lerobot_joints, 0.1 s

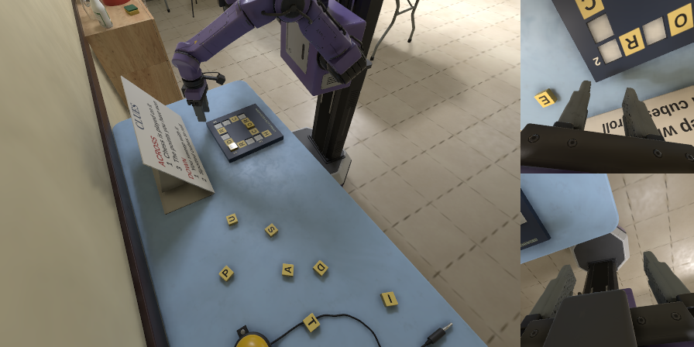R joints 151 42 69 117 -5 -112 104, 338 -119 247, 0 0 -100, 0 -100 0, 94. L joints 143 -2 18 86 8 -69 15, 548 118 79, 0 0 -100, 43 90 0, 44. Torso joints 547. Base. Camera 568 882 673, -16 -58 -80, -94 34 -5
{"right_j1.pos": 151.2, "right_j2.pos": 41.9, "right_j3.pos": 68.8, "right_j4.pos": 117.3, "right_j5.pos": -4.9, "right_j6.pos": -112.0, "right_j7.pos": 103.9, "right_grip.pos": 100, "left_j1.pos": 143.0, "left_j2.pos": -2.4, "left_j3.pos": 18.5, "left_j4.pos": 85.7, "left_j5.pos": 8.1, "left_j6.pos": -69.0, "left_j7.pos": 15.3, "left_grip.pos": 47, "t1.pos": 547.2, "forward.pos": 0.0, "left.pos": 0.0, "turn_left.pos": 0.0}

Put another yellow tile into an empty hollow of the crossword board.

{"right_j1.pos": 151.2, "right_j2.pos": 41.9, "right_j3.pos": 68.8, "right_j4.pos": 117.3, "right_j5.pos": -4.8, "right_j6.pos": -112.0, "right_j7.pos": 103.9, "right_grip.pos": 100, "left_j1.pos": 136.1, "left_j2.pos": -5.9, "left_j3.pos": 28.0, "left_j4.pos": 76.2, "left_j5.pos": 3.4, "left_j6.pos": -73.9, "left_j7.pos": -1.2, "left_grip.pos": 47, "t1.pos": 547.2, "forward.pos": 0.0, "left.pos": 0.0, "turn_left.pos": 0.0}
